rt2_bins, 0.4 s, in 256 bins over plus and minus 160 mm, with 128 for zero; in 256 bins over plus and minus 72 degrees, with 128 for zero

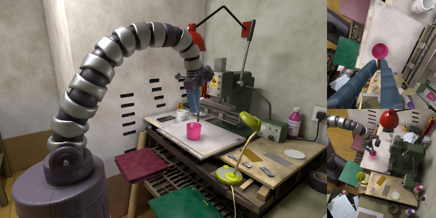R 606 218 293, 17 9 -98, 66 73 18, 15. Camera 219 -642 594, 23 93 -30, 97 -24 -1

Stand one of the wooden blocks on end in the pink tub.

0 135 145 126 120 132 135 235
